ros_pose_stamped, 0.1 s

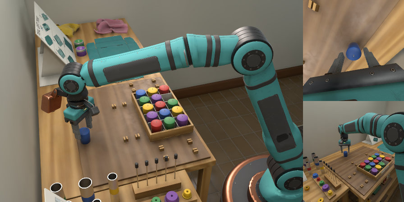R 856 62 61, 0 0 -100, 39 92 0, 57. Camera 538 885 827, 7 -80 -60, -100 -8 -1
pose: {position: {x: 0.8562, y: 0.0620, z: 0.0607}, orientation: {x: 0.201, y: 0.980, z: 0.000, w: 0.002}}
gripper: {position: 0.0567}

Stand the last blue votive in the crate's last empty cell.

pose: {position: {x: 0.8563, y: 0.0621, z: 0.0606}, orientation: {x: 0.201, y: 0.980, z: 0.000, w: 0.001}}
gripper: {position: 0.0387}
